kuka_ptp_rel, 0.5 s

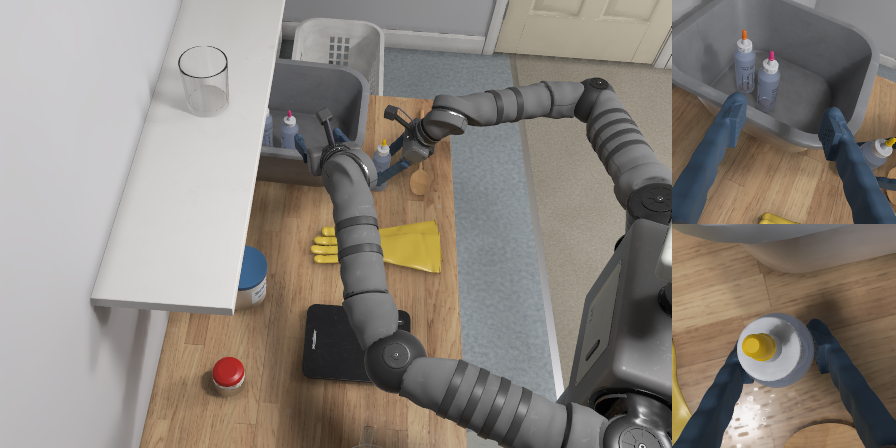R joints 70 68 -72 107 -132 74 9, 608 -363 54, 52 12 -85, 21 -98 -1, 41. L joints 89 1 -74 64 -120 53 -5, 713 -224 252, 49 -70 -52, -82 -58 0, 66. Camera 368 724 1317, 18 -57 -80, -93 -36 5

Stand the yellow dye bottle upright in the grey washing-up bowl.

R: PTP_REL {A1 3.76, A2 0.58, A3 1.04, A4 1.52, A5 -0.55, A6 5.96, A7 0.58}
R: GRIP(35.8)
